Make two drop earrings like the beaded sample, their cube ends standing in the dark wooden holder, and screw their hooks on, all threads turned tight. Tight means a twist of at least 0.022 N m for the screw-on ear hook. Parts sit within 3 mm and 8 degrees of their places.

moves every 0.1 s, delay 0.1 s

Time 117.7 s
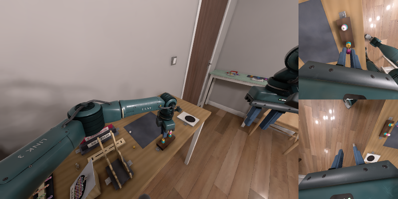C531 R589561311500600500408500538031e630540258 L520612343500600500527500404014e453549308

L500505500
L500505500
L500505500
L500505500
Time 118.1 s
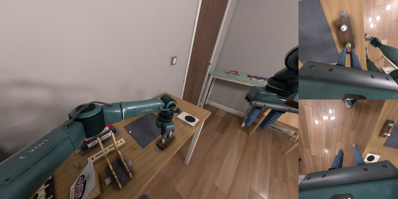C531 R589561311500600500408500538031e630540258 L520614343500600500527500404014e454550308

L500506500
L500506500
L500505500
L500505500
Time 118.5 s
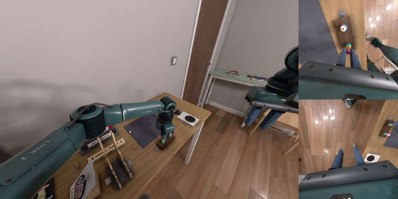C531 R589561311500600500408500538031e630540258 L520617343500600500527500404014e454552308

L500505500
L500505500
L500505500
L500505500
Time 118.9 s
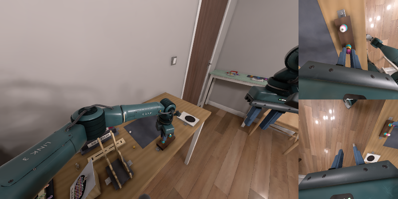C531 R589561311500600500408500538031e630540258 L520619343500600500527500404014e454553308

L500505500
L500504500
hold
hold
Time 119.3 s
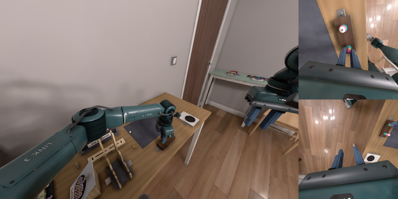C531 R589561311500600500408500538031e630540258 L520621343500600500527500404014e454554308

L500500500500500500513
hold
hold
hold
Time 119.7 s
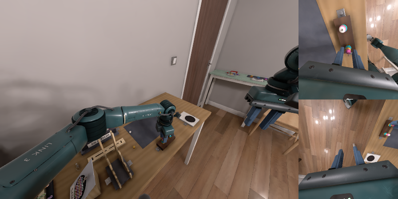C531 R589561311500600500408500538031e630540258 L520621343500600500527500404027e454554308

hold
L500495500
L500489500
L499480501
L496475502
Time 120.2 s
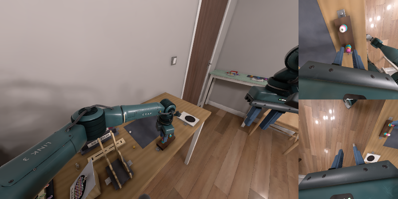C531 R589561311500600500408500538031e630540258 L520618342500600500527500404027e454553308

L489479504
L481487508
L470496513
L461501518
